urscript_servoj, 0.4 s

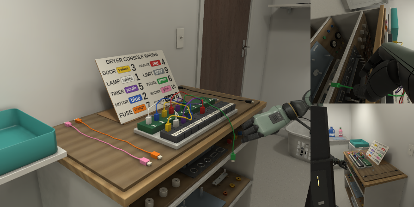R joints 79 -31 120 22 -36 -85, 180 -341 825, -23 -66 -71, 94 -35 2, 11, tips 20 35 149, 20 78 151, 8 52 90, -13 48 80. Torso joints 697. Base. Camera 1099 -77 1267, -74 -59 -32, -62 79 0
servoj([1.3702, -0.5402, 2.0979, 0.3925, -0.6354, -1.4831])
rq_move(231)
set_thumb([0.020, 0.035, 0.149])
set_index([0.020, 0.078, 0.151])
set_middle([0.008, 0.052, 0.090])
set_ring([-0.013, 0.048, 0.080])
set_torso([0.697])
set_base([0.000, 0.000, 0.0000])

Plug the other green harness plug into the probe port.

servoj([1.3647, -0.5240, 2.0537, 0.3819, -0.6328, -1.4746])
set_thumb([0.021, 0.034, 0.149])
